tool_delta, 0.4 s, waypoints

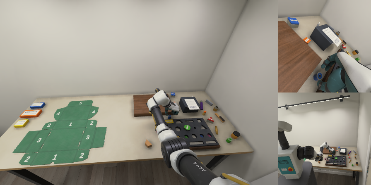R 228 649 548, -1 100 0, 96 1 27, 36, tips 15 21 124, 23 72 126, 6 72 126, -10 40 66, -22 39 60. Base. Camera 706, 0 63 77, 100 0 0

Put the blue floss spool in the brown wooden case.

R499501524500500500501t500499500i500500500m500500500r500500500l500500500 B500500500
